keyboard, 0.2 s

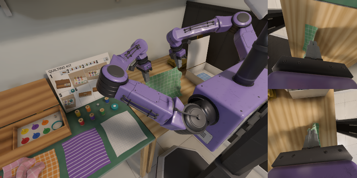R 295 487 770, 32 95 2, 53 -16 -83, 2. L 71 511 654, 24 97 -6, -53 19 83, 2. Base. Camera 717, -1 67 74, 100 2 0

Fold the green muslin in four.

R> a10 f16 w15 k1 L> a8 f13 w11 k1 l1
